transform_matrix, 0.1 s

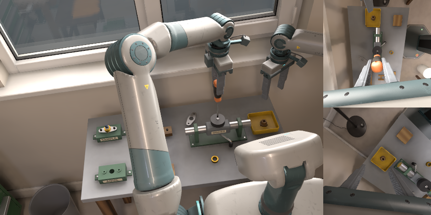R 641 -217 183, 0 0 -100, -50 87 0, 78. L 585 15 303, 0 0 -100, -99 -17 0, 31. Base. Camera -235 191 1151, 67 3 -74, -8 -99 -11
right matrix: -0.867 -0.499 -0.003 0.641 -0.499 0.867 0.001 -0.217 0.003 0.002 -1.000 0.183; gripper: 0.078
left matrix: 0.171 -0.985 0.003 0.585 -0.985 -0.171 0.003 0.015 -0.003 -0.003 -1.000 0.303; gripper: 0.031
base: 0.000 0.000 0.000

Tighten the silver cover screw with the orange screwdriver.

right matrix: -0.867 -0.499 -0.003 0.642 -0.499 0.867 0.000 -0.217 0.003 0.002 -1.000 0.183
left matrix: 0.137 -0.991 0.002 0.584 -0.991 -0.137 0.004 0.016 -0.004 -0.002 -1.000 0.293; gripper: 0.022
